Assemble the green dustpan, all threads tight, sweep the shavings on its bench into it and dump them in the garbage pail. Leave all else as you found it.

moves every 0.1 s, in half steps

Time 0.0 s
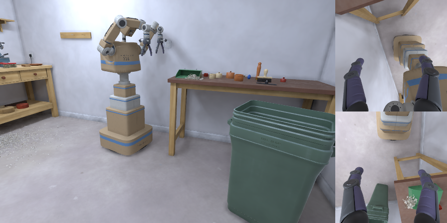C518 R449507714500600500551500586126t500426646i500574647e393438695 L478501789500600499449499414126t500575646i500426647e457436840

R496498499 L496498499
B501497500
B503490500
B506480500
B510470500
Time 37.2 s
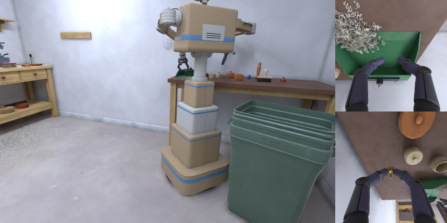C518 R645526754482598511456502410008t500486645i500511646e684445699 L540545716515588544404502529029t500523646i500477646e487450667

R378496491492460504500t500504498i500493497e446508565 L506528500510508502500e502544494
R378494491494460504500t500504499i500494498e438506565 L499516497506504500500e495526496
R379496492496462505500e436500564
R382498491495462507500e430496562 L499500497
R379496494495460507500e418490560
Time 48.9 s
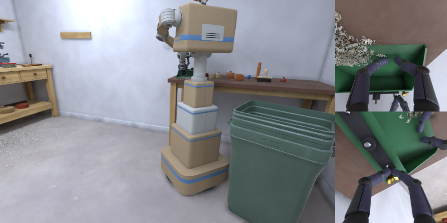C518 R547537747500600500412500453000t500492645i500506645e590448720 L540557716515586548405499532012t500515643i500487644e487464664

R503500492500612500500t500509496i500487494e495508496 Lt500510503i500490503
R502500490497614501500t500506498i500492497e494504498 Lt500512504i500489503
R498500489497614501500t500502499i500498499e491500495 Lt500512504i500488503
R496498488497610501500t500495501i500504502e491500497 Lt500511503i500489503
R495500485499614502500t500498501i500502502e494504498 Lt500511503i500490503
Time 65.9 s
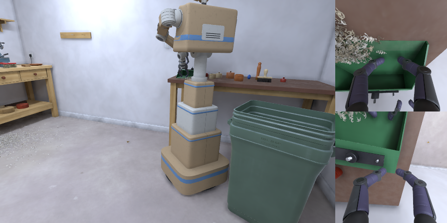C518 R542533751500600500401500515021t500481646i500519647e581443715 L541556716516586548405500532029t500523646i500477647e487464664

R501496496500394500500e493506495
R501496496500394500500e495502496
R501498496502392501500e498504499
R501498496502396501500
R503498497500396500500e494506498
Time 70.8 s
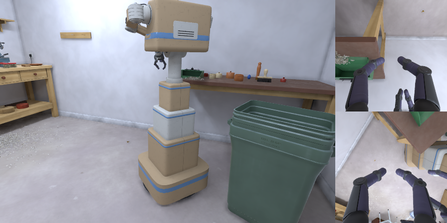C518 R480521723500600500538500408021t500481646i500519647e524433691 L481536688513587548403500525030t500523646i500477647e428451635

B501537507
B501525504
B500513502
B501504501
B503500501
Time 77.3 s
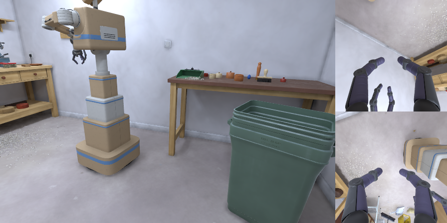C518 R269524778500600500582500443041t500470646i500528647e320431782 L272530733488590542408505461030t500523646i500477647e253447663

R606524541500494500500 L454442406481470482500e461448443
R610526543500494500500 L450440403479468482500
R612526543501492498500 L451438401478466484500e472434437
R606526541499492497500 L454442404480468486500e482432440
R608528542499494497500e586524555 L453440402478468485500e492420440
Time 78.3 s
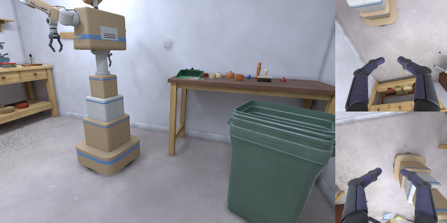C518 R327543799500600499589500454043t500470646i500529647e369442815 L249501684499600504447503415030t500523646i500477647e246413630

R594562477500494500500e565548503 L486482469492490499500e509478493
R587568462500492500500 L492488482496494499500
R581572449502492501500
R571570441502494501500e524552492
R567572435500494500500 L500498496
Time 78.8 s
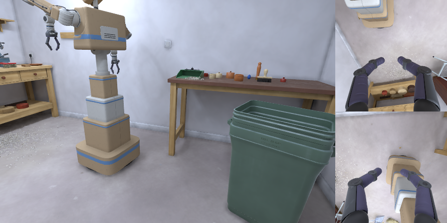C518 R350562789500600500592500460043t500470646i500530647e382455814 L246498679500600501451501413030t500523646i500477647e247410628

R567574435500494500500e516558487
R564572436500494500500e517560483
R565572434500494500500
R568574431499494502500e517566472
R564570436499494502500e520564469
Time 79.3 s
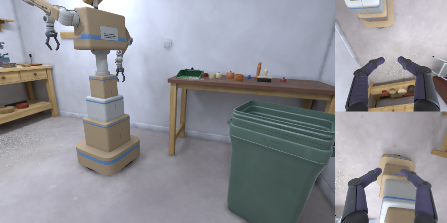C518 R368584772500600500594500465043t500470646i500530647e386473809 L246498679500600501451501413030t500523646i500477647e247410628

R550552450499494502500
R532534465
R518520479
R511510487
hold
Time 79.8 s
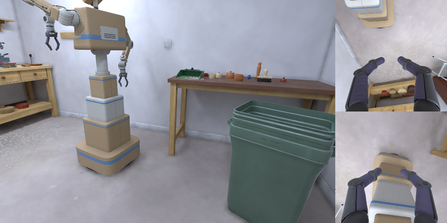C518 R377593764500600500595500468043t500470646i500530647e388482804 L246498679500600501451501413030t500523646i500477647e247410628

hold
hold
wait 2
R498498499
R496498499
hold
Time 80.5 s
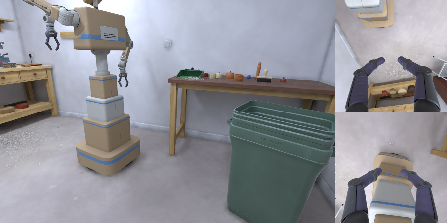C518 R376593764500600500595500468043t500470646i500530647e388482804 L246498679500600501451501413030t500523646i500477647e247410628

hold
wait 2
R501502498 L501504496
R501508498e504512500 L501510496e496522505
R501516498e509522499 L501516498e494536504
R503522499e509526499 L501522496e494540504
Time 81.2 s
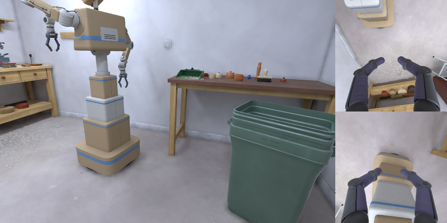C518 R376596764500600500595500467043t500470646i500530647e389484804 L246501679500600500451501413030t500523646i500477647e246414628

R501526498e507532498 L501528496e494542504
R501532498e507538498 L503534497e494548504
R501540498e507544498 L501540498e494554504
R501544498e506548496 L501544498e493558506
R501550498e502550494 L501550496e492560505
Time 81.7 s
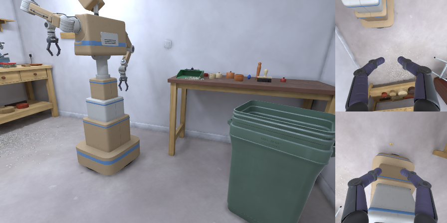C518 R376606763500600500595500468043t500470646i500530647e391495803 L246511679500600500451501413030t500523646i500477647e245427628

R501548498e502548494 L501548496e493558506
R501538496e503542499 L501540496500500500500e496548505
R501536498e504540501 L501536496e497548503
R501536498e504542501 L501536498e497548503
R501540498e503544499 L501540498e496550505
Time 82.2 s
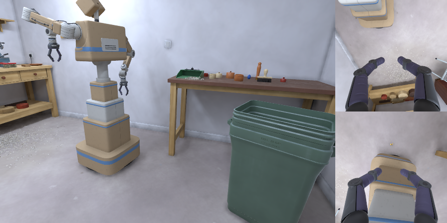C518 R376619763500600500595500468043t500470646i500530647e392507803 L246523679500600500451500413030t500523646i500477647e243442628

R501542498e503544499 L501542496e496550505
R501538498e503542499 L501540496e497548503
R503538499e503542499 L501540496e497548503
R503536499e502540501 L501536498e496546505
R501536498e502540501 L503536499e496544505
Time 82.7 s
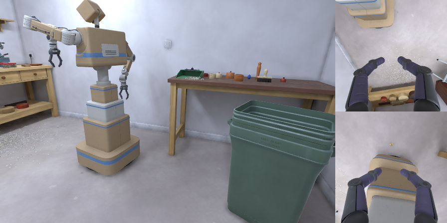C518 R376630763500600500595500468043t500470646i500530647e393519802 L246535679500600500451500413030t500523646i500477647e242455628

R501536498e502540501 L503538499e497544503
R501538498501498498500e503542499 L501540496e497544503
R503540499e503544499 L501540496e497546503
R500536500e502540501 L501536498500500500500e497542503
R501536498e501540503 L501536498e497540503
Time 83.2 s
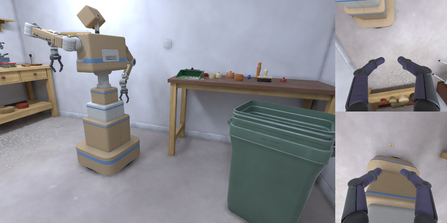C518 R376641763501600500595499468043t500470646i500530647e393530802 L247546679500600500451500413030t500523646i500477647e241467628

R501540498e500542500 L501540498e497544503
R501540498e500542500 L501540498e497542503
R501538498e502542501 L501540496e497542503
R501536498e504540501 L501536496e497540501
R501538498e502542501 L501538498e497542503
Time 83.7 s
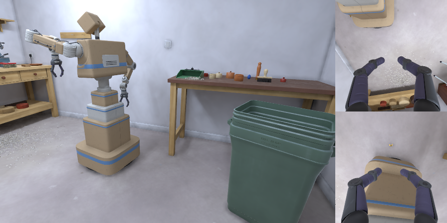C518 R377653763501600500595499468043t500470646i500530647e394541802 L246558679500600500451500413030t500523646i500477647e240478628

R501540498e502542501 L501540498e497544503
R501540498e500542500 L501542498e495544502
R501536498e500538500 L501538498e497540503
R501536498e502538501 L501536496e497538503
R503534499e501538503 L501532496e497538501
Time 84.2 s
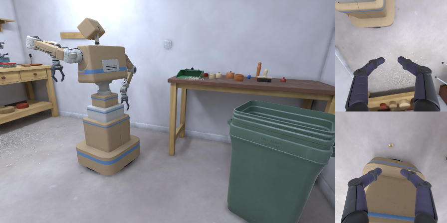C518 R376664763500600500595499468043t500470646i500530647e394553802 L246569679500600500451500413030t500523646i500477647e239489628

R503540499e501542503 L501540498e495544502
R500538500e502542501 L501540498e494544504
R500536500e502540501 L501538498e495542502
R501538498e502540501 L501538498e495540502
R501540498e500542500 L501540496e495542502
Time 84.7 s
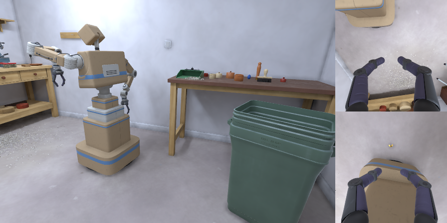C518 R377675763501600500595499468043t500470646i500530647e395564802 L246580679500600500451500413030t500523646i500477647e238500629

R500538500e500540500 L501538496e495540502
R500532500e501536503 L501532498e495536502
R503536499e502538501 L501536498e494540504
R501536498e502538501 L501536498e494538504
R500534500e502538501 L501534498e495538502
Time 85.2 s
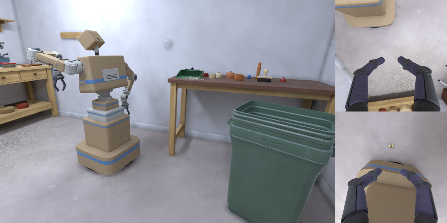C518 R377686763501600500595499468043t500470646i500530647e395575802 L246591679500600500451500413030t500523646i500477647e237511629

R500532500e504536501 L501532498e495538502
R498528499e505534504 L501526498e495534502
R498522499e505530504 L503522499e497528501
R501514498e506520502 L503514499e497520501
R501508498e504510500 L501506498
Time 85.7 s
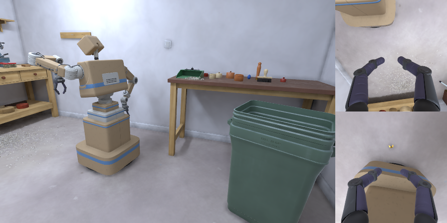C518 R376693763501600500595499468043t500470646i500530647e397583803 L246598679500600500451500413030t500523646i500477647e236519629

R500502500
hold
hold
hold
R501502498 L501504498
R501510496e503512497 L501512498e497514503
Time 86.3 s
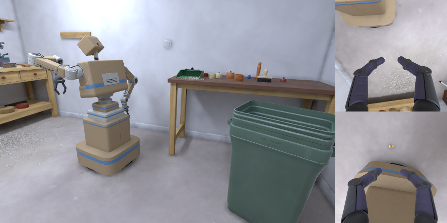C518 R376694764500600500595500468043t500470646i500530647e397584803 L246598679500600500451500413030t500523646i500477647e235519629

R503522497e507524498 L501522498e495526502
R505532498e506536500 L501534496e495538502
R503540499e504542500 L501542498e492544504
R501548498e502548494 L501550498e490550505
R501548498e500546496 L501548498500500500500e490548505
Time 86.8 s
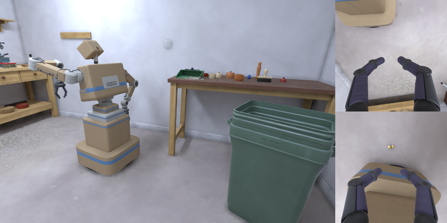C518 R377704763501600500595499468043t500470646i500530647e398594802 L246609679500600500451500413030t500523646i500477647e233530630

R503540499e501542498 L501542498e492542505
R501538498e502540501 L501538498e492542504
R501538498e502542501 L501540498e492544504
R501540498e500542500 L501540498e492546504
R500536500500500500500e499538502 L501536498e492542504
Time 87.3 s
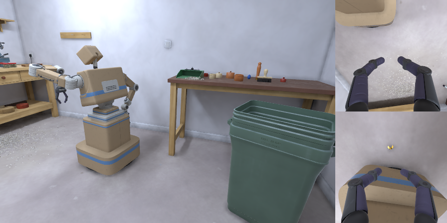C518 R377716763501600500595499468043t500470646i500530647e399606801 L246621679501600500451500413030t500523646i500477647e231542630

R500536500e500538500 L501538498e492542504
R503536499e500538500 L503536499e492540505
R503534499e499538502 L501534498e492538504
R501536498e500540500 L501538498e492542504
R500538500e500542500 L501540498e490544505
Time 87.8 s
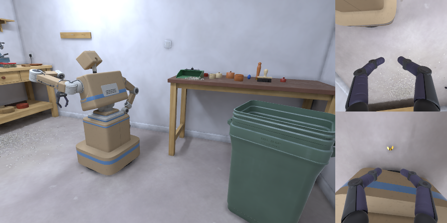C518 R377726763501600499595499468043t500470646i500530647e399616801 L246632679501600500451500413030t500523646i500477647e229553631

R500538500e500542500 L501538498e490542505
R500538500e500542500 L501538498e490544505
R498536499e500540500 L501534498e492540505
R499538502e500540500 L501534498e492540505
R499536502e502538501 L503534499e492540504
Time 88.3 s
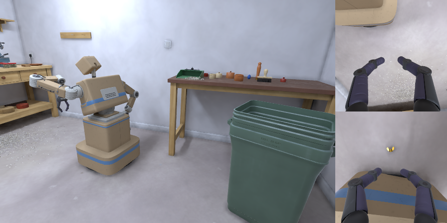C518 R377737763501600499595499468043t500470646i500530647e399627801 L246643679501600500451500413030t500523646i500477647e226564632

R497524501e503532503 L501524498e493532502
R497512501501500503500e501518503 L501510498e497518501
R497504501e501508498
hold
L501500498500500500500
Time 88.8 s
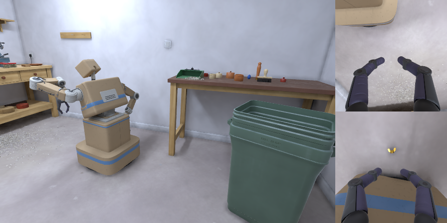C518 R376741764500600500595500468043t500470646i500530647e400632802 L246646679500600500451500413030t500523646i500477647e226567632

R501498498
hold
R502504501497500501500
R504516508491496501500
R505530515484494503500
R508542520477492504500
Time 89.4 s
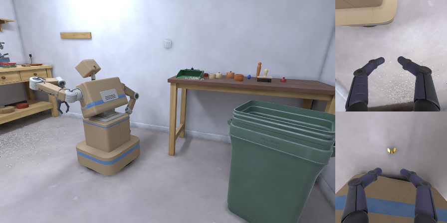C518 R377745765499600493596499471043t500470646i500530647e398632803 L246646679500600500451500413030t500523646i500477647e226568632

R508550524472490507500
R510550525470488506500
R510550525470488506500
R508552524469490508500
R509546522474492507500
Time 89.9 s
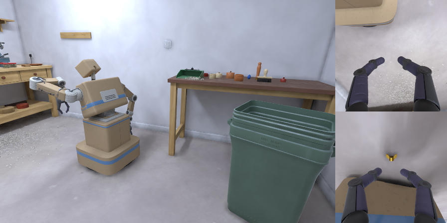C518 R379760771495594466598499481043t500470646i500530647e392639801 L246646679500600500451500413030t500523646i500477647e226568632

R506532517481494506500
R504520512488496504500
R502510507495498502500
R500506504497498501500
hold
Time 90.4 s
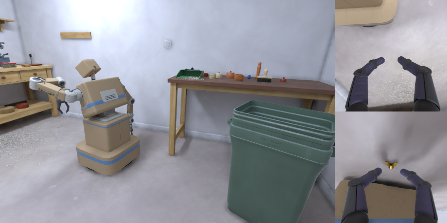C518 R379766774493589456599500484043t500470646i500530647e385646797 L246646679500600500451500413030t500523646i500477647e226568632

hold
hold
R501506498
R500516494
R499522491
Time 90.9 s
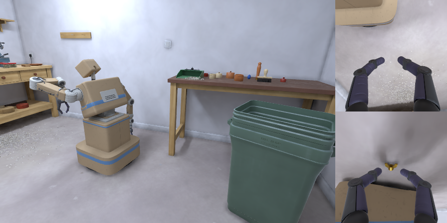C518 R380768773493589455599500485043t500470646i500530647e384648795 L246646679500600500451500413030t500523646i500477647e226568632

R498522493
R498518493500500500500
R498514495
R499508497
R499506497
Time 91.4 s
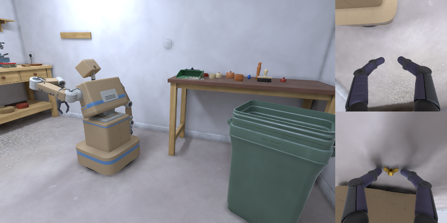C518 R379772772493589455599500485043t500470646i500530646e380653790 L246646679500600500451500413030t500523646i500477647e226568632

L502498501
R499508497
hold
Ri500500501
hold
Rt500499500
R499506497t500504500i500496501
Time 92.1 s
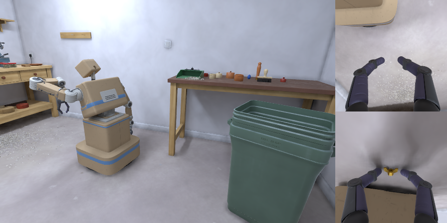C518 R379772772493589455599500485044t500469646i500530646e379654789 L246646679500600500451500413030t500523646i500477647e226568632

R500502500
R499498502
R499498502t500505500i500495500
Rt500505500i500494500
R499498502t500505500
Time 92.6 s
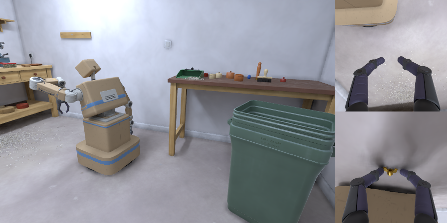C518 R380772772493589455599499484036t500476646i500528647e380653790 L246646679500600500451500413030t500523646i500477647e226568632

Rt500505500
R500496500t500505500i500494499
Rt500505500i500494499
R500494500t500505500i500494500
R500494500t500505500i500495500
